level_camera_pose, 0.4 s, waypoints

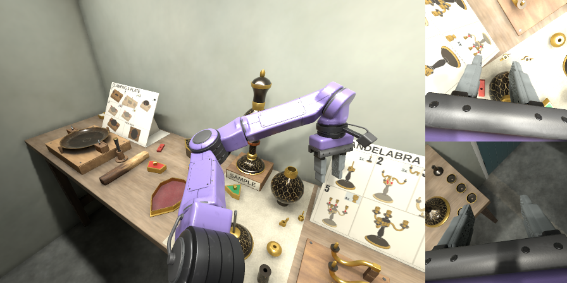R 522 247 -285, 67 71 22, 31 0 -95, 70. L 328 363 411, 15 97 -20, -97 11 -20, 42. Base. Head 83 31. Camera 573, 0 52 85, 100 0 0
R630562179567571522531500405070 L582591353515597480403511480042 B500500500 E500500

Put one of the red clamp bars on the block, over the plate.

L576592385505600492401506511046
